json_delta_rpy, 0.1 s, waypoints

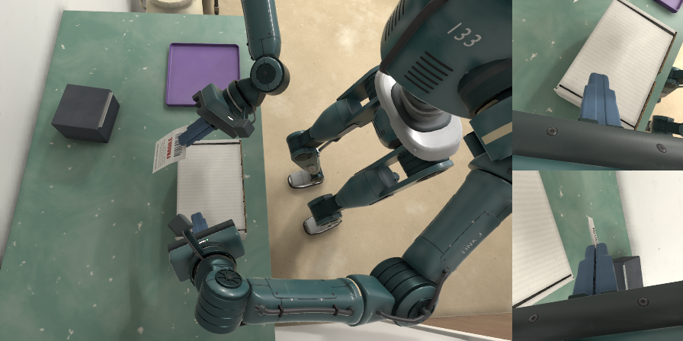R 558 11 187, 83 13 -55, 56 -16 81, 0. L 572 174 168, 8 -69 -72, -99 -12 1, 0. Base. Camera 544 308 744, -17 -33 -93, -96 28 8

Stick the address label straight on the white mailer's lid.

{"right": {"position": {"x": -20.3, "y": 24.7, "z": -1.3}, "rotation": {"roll": 0.0, "pitch": 0.2, "yaw": -2.3}}, "left": {"position": {"x": 0.0, "y": -0.5, "z": -0.7}, "rotation": {"roll": -0.2, "pitch": -0.5, "yaw": -0.4}}, "base": {"forward": -0.2, "left": 0.0, "turn_left": 0.0}}
